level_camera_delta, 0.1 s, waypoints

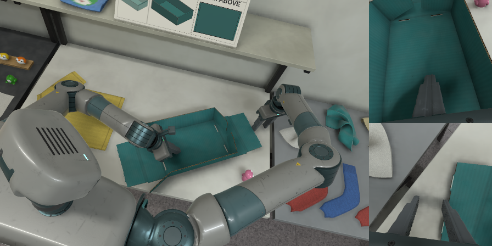R 485 971 619, -2 100 6, -94 1 -35, 50. L 110 965 471, 55 81 21, 35 0 -94, 0. Base. Camera 1745, 12 84 53, 99 -14 0

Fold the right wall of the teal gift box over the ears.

R497499500501500501500 L500506502499500502500 B500500500
